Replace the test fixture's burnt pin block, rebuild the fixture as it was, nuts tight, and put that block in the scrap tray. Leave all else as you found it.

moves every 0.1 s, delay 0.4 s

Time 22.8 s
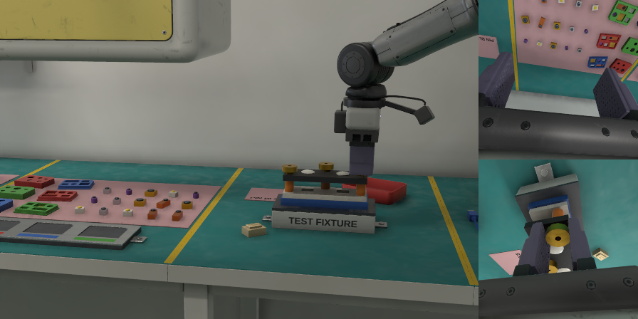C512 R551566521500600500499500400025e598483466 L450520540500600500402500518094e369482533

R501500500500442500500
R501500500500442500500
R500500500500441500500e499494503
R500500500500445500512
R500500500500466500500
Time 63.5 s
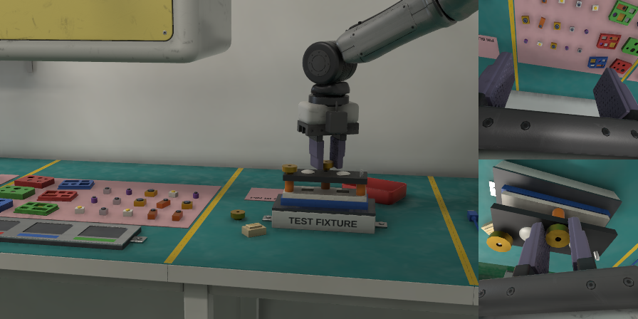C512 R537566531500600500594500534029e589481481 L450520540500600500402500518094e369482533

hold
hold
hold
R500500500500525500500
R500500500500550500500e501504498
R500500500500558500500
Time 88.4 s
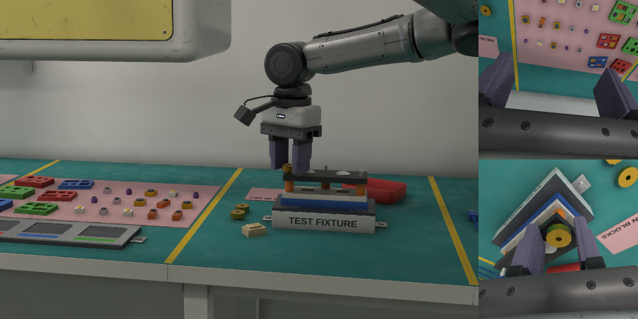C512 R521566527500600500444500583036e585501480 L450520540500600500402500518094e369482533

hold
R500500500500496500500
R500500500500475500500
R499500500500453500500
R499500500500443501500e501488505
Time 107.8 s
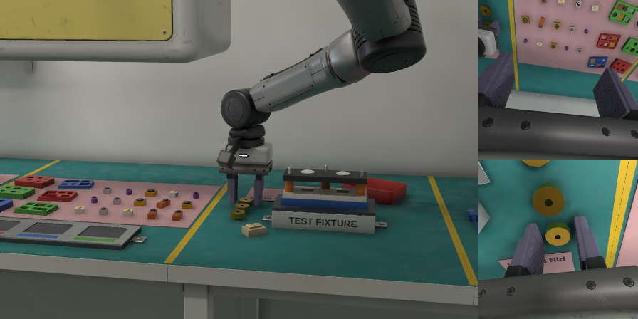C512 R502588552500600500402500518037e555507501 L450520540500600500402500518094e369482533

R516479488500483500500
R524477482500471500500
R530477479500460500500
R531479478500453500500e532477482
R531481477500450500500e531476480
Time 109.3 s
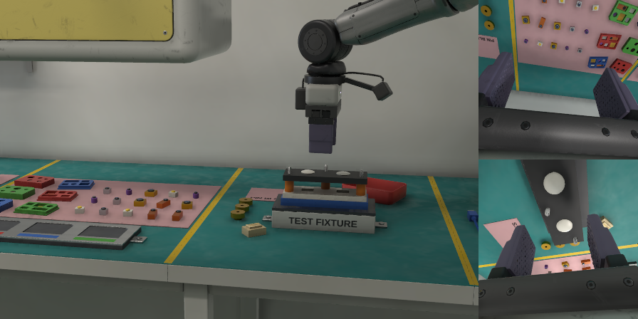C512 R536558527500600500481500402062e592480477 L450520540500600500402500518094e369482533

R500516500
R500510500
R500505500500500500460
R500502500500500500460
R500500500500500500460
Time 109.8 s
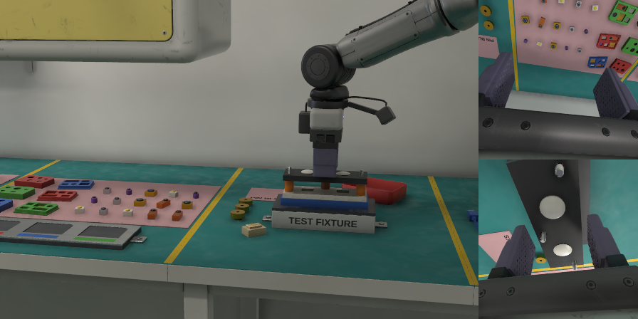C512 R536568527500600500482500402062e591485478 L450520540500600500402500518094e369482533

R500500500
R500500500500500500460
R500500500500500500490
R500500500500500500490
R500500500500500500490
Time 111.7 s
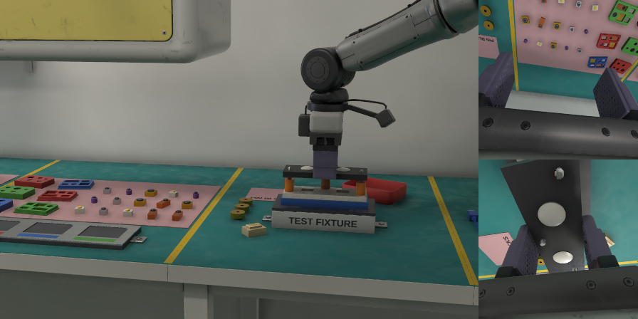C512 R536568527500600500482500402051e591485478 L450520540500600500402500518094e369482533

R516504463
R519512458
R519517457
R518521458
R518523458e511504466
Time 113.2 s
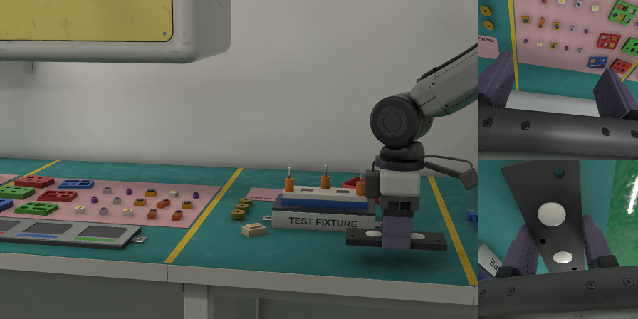C512 R557584479500600500482500402051e607486440 L450520540500600500402500518094e369482533

hold
R500501501500500500500
hold
hold
hold
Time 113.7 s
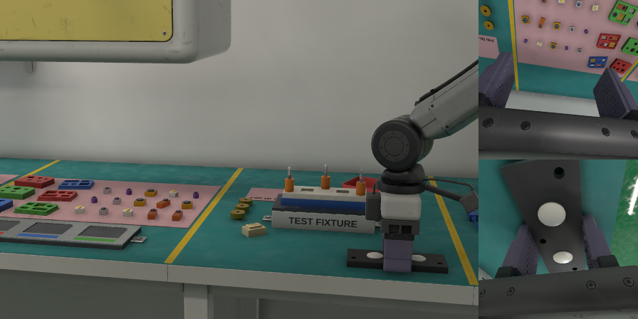C512 R557591478500600500482500402051e605489442 L450520540500600500402500518094e369482533

R500493500
R500485500
R500477500
R500472501500500500465
R500474503
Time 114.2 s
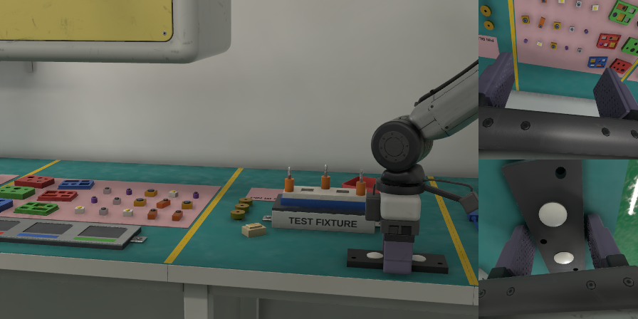C512 R557591479500600500482500402062e605490442 L450520540500600500402500518094e369482533

R499478507
R497477519
R495475532
R494474542e496492527
R494475546e494491532
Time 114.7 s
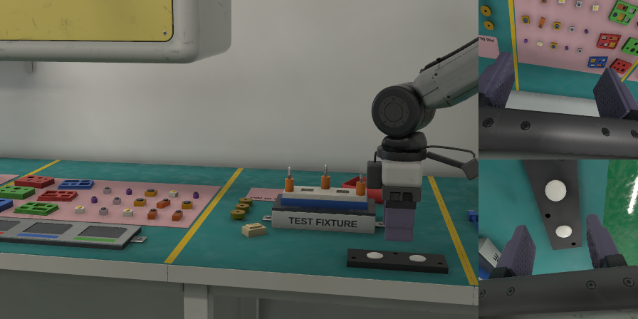C512 R557578479500600500482500402056e607484437 L450520540500600500402500518094e369482533

R494476548e492492534
R493479547e490493535
R493482545e489494533
R494487541e489496529
R496495529e491500521
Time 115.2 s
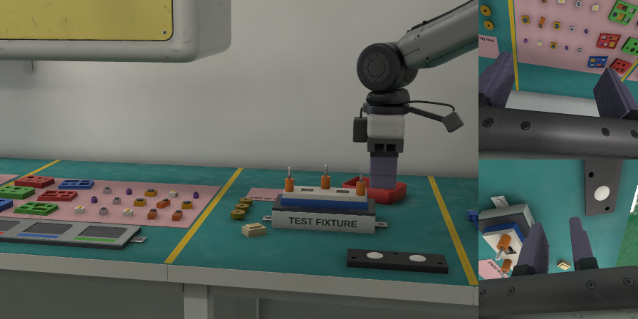C512 R554563502500600500482500402027e605479450 L450520540500600500402500518094e369482533

R497505516e494503513
R499516506e496506508
R500524502e496508507
R500529500
R500529500
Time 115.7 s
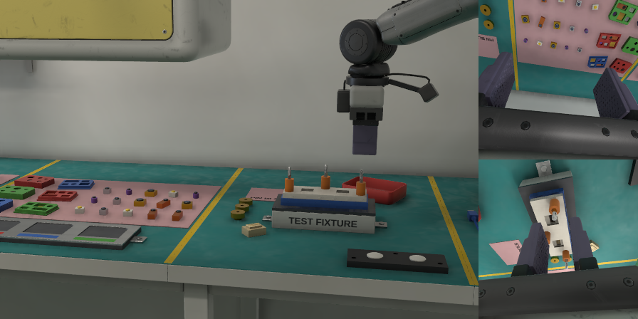C512 R551557520500600500482500402027e600478463 L450520540500600500402500518094e369482533

R500523499
R500515499
R500509500
R500505500
hold
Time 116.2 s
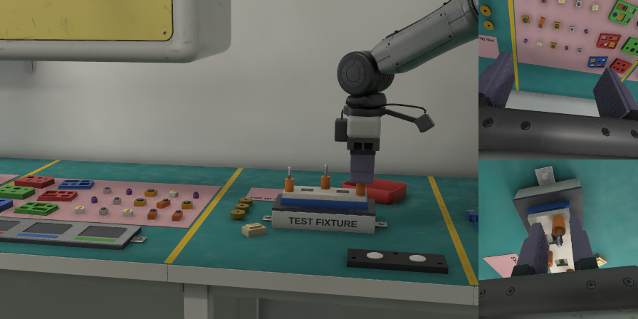C512 R551571521500600499482500402027e598483467 L450520540500600500402500518094e369482533

hold
R501499500500500500472
hold
R500500500
hold
hold
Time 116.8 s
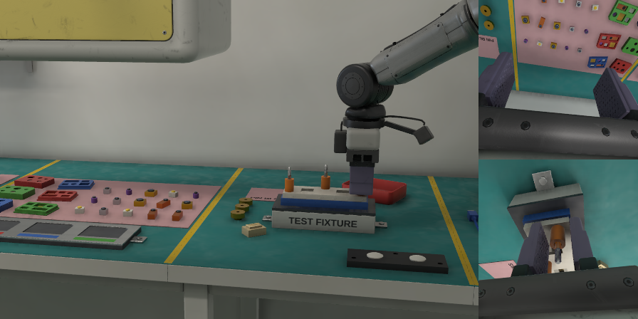C512 R551575521500600500482500402027e597486468 L450520540500600500402500518094e369482533

hold
hold
hold
R500494500
R500487500
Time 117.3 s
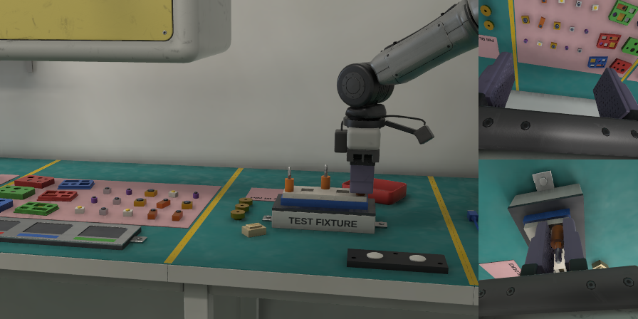C512 R551574521500600500482500402015e597486468 L450520540500600500402500518094e369482533

R500481500
R500477500
R500476500
R502478500
R508484497
R516494493e508492485
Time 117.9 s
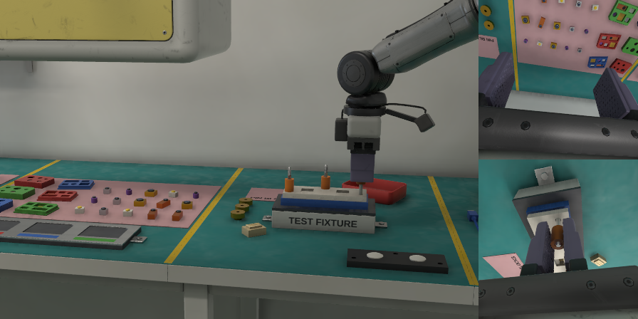C512 R551567521500600500482500402015e598482466 L450520540500600500402500518094e369482533

R526507488e509497480
R532518484e509503477
R533528483e507506480
R530533486
R519534491
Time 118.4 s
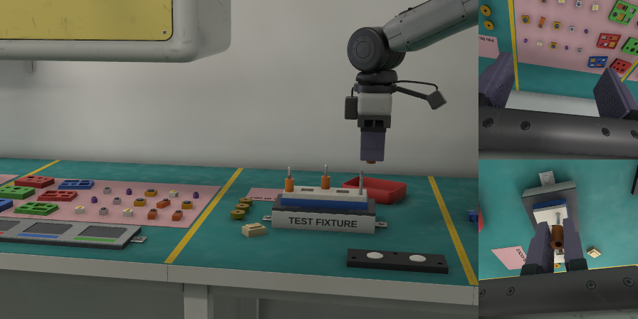C512 R556560519500600500482500402015e601479462 L450520540500600500402500518094e369482533

R509533496
R503531499
R501528500
R500521500
R500515500
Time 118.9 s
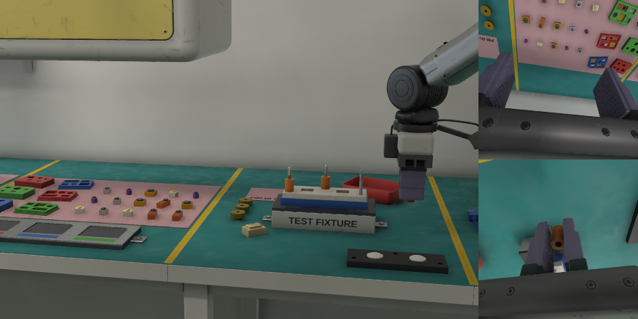C512 R571577512500600499482500402015e604483453 L450520540500600500402500518094e369482533

R500509500
R499505500500500500513
hold
R500501500
hold
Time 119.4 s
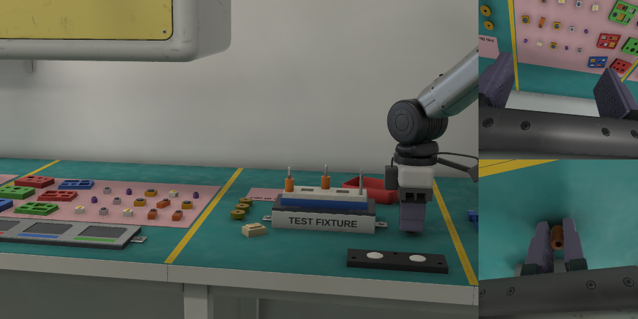C512 R571589512500600500482500402015e601489457 L450520540500600500402500518094e369482533

hold
hold
hold
hold
R500493500
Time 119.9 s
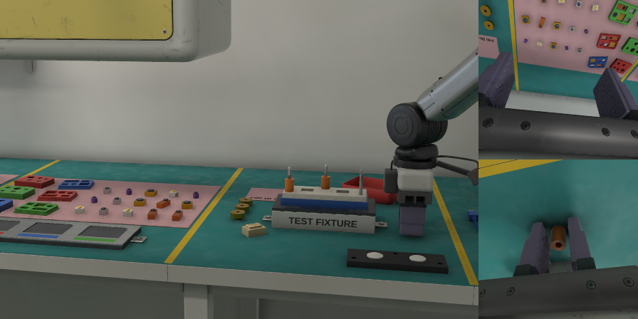C512 R571590512500600500482500402028e601490458 L450520540500600500402500518094e369482533

R500485500
R500477500
R500472501
R497473502e504487495
R493476504e502487500
R483474510
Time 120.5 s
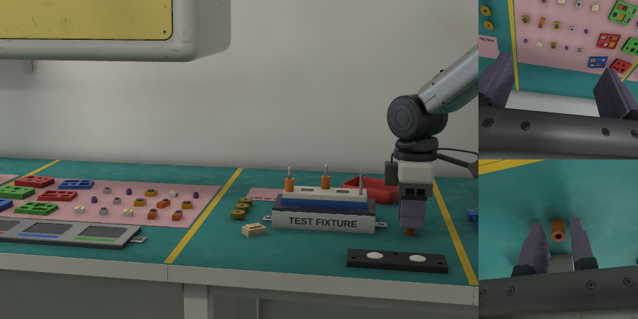C512 R571585511500600500482500402028e602488456 L450520540500600500402500518094e369482533

R474470515
R467469519
R464470520
R461473522
R460478523e484493533
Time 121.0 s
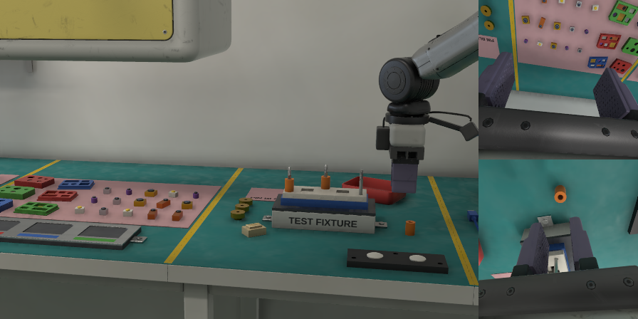C512 R566570515500600500482500402028e603482455 L450520540500600500402500518094e369482533

R463489521500500501500e482496533
R471502517
R480516511
R488525507
R494531503
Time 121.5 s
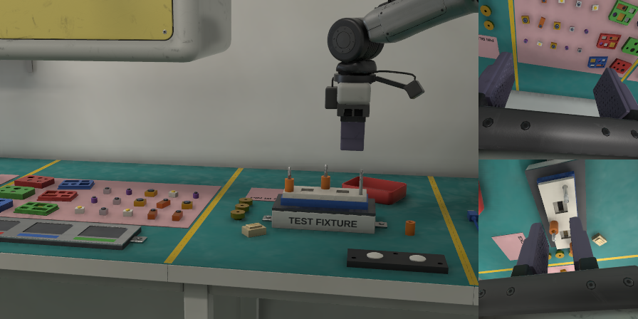C512 R545556526500600500482500402028e597478469 L450520540500600500402500518094e369482533

R498531500
R500525499
R501517500
R501510501
R500506500
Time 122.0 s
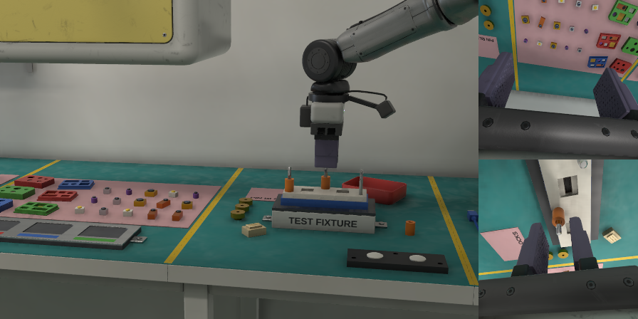C512 R537567531500600500482500402028e590483480 L450520540500600500402500518094e369482533

hold
hold
R500499500500500500472
hold
hold
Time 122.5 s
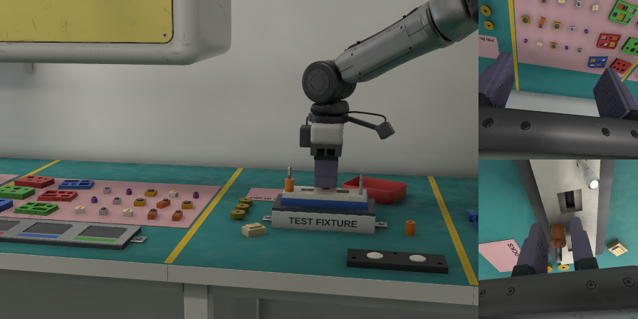C512 R537574531500600500482500402028e588488481 L450520540500600500402500518094e369482533

hold
hold
hold
hold
hold
R500494500
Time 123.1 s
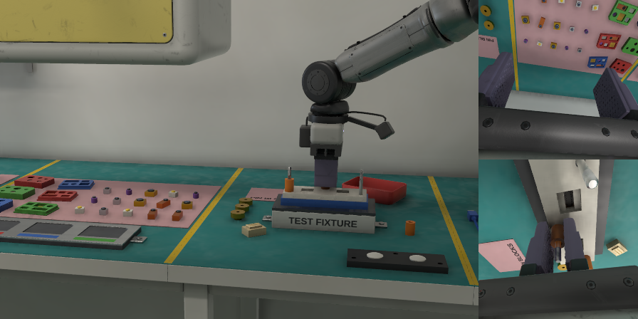C512 R537574531500600500482500402015e588488481 L450520540500600500402500518094e369482533

R500487500
R501481500e504486498
R500477500
R500474501
R501474500
R506475498500500500500
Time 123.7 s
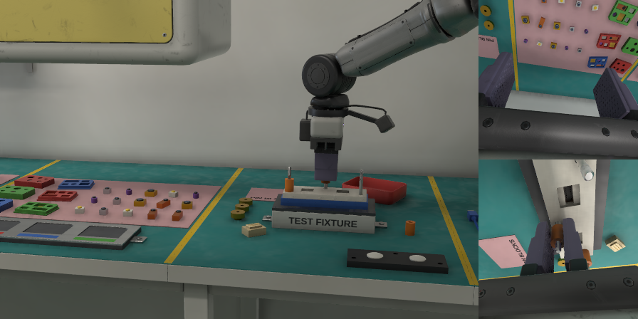C512 R537570531500600500482500402015e589487480 L450520540500600500402500518094e369482533

R513477497
R522487495
R530498494
R536512491
R540523490e511505479
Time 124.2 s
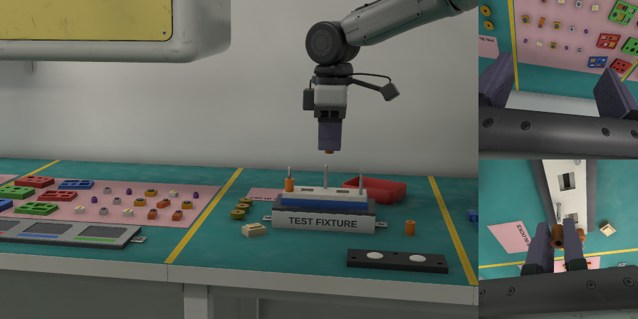C512 R540555530500600500482500402015e593478476 L450520540500600500402500518094e369482533

R541530491e508507483
R537533492
R533538492
R529540493
R520538495
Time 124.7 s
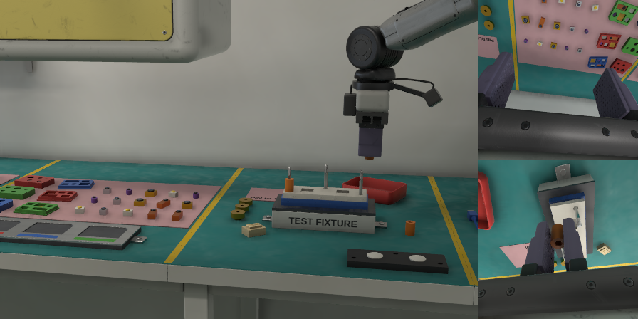C512 R558561526499600500482500402015e599479466 L450520540500600500402500518094e369482533

R510533498
R503526499
R500518500
R500511500e497502505
R501506500500500500513
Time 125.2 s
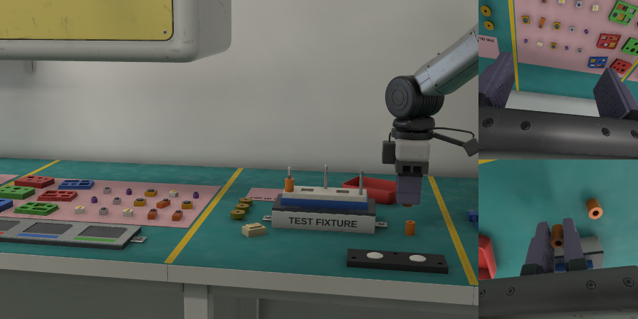C512 R573582523499600500482500402015e600487462 L450520540500600500402500518094e369482533

hold
R500501500
hold
hold
hold
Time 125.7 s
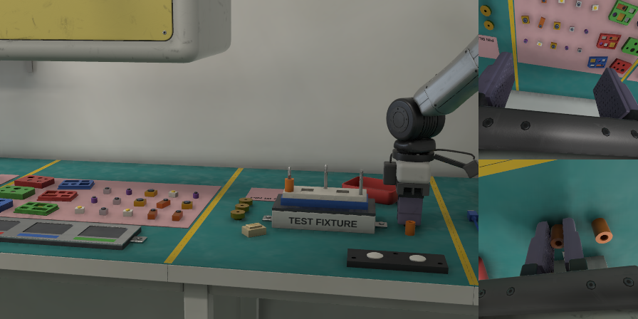C512 R573589523500600500482500402015e598491465 L450520540500600500402500518094e369482533

hold
hold
R500493500
R499485500
R498473500
R496464501
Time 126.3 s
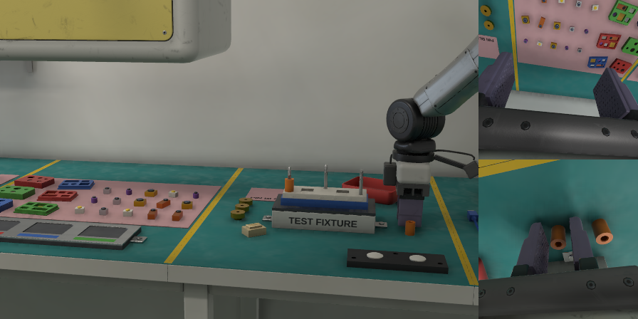C512 R573589523500600500482500402028e597491465 L450520540500600500402500518094e369482533

R487458502
R476457502
R466462502500500500500e499483507
R459468503
R454475504
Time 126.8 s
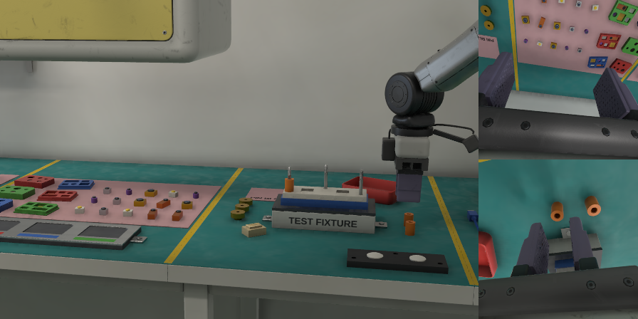C512 R571576523500600500482500402028e600486461 L450520540500600500402500518094e369482533

R451481504
R449486504
R449491504
R450497503e477502533
R454502503e477502531
